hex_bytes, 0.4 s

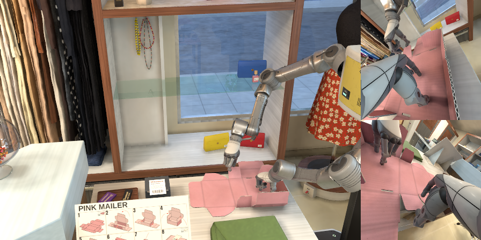R 245 1085 1565, -8 99 -13, -46 -15 -87, 23, tips 15 22 122, 17 76 123, 7 47 80, -11 43 71. L 385 1101 1384, -1 100 0, 49 0 -87, 40, tips 12 -10 133, 16 -86 134, 7 -48 71, -11 -46 64. Base. Camera 1118, -1 45 89, 100 3 0

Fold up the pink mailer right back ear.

8C59406D272786664EDC28028137FD800800800800800800800800800800800800800800800C18800800800800800800800800800800800800800800800
